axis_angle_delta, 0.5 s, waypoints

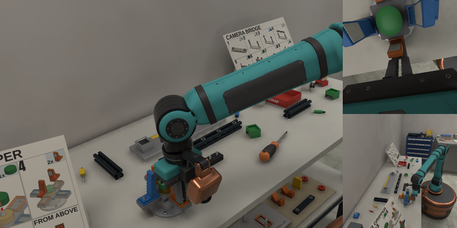R 380 623 72, 0 0 -100, 3 -100 0, 8. Camera -116 944 620, 75 -47 -47, -57 -81 -9

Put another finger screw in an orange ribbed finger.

position: 0.0 0.1 0.0; gripper: 2.0
